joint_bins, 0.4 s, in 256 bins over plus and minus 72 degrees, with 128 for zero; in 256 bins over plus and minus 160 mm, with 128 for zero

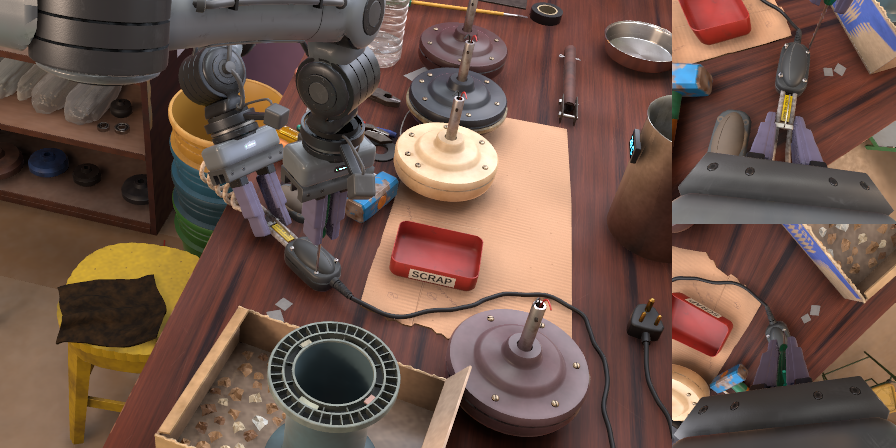R joints 92 -1 -111 70 -72 8 27, 515 22 106, 0 -1 -100, -71 -71 1, 13. L joints 68 49 -116 118 -8 -41 -93, 431 103 22, 52 -37 -77, -58 -82 0, 25. Torso joints 487. Camera 642 -720 782, -11 74 -66, 97 23 9

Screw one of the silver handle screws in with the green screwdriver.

128 128 127 128 129 128 212 1 128 128 128 128 128 128 128 0 128
